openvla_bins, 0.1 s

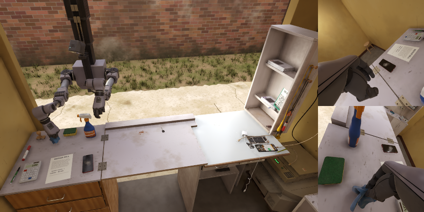R -778 219 1392, -32 68 66, 84 52 -13, 0, tips 14 36 125, 21 49 125, 5 48 125, -12 43 56, -28 40 51. L -426 63 1320, 0 82 57, -1 -57 82, 26, tips 15 -26 125, 22 -67 126, 5 -67 125, -11 -40 66, -27 -37 59. Base. Camera 1086, 0 -82 -57

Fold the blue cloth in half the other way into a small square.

128 128 128 128 128 128 0 128 128 128 128 128 128 128 128 128 128 128 128 128 128 128 128 128 128 128 128 128 69 128 128 128 128 128 128 128 128 128 128 128 128 128 128 128 140 129 128
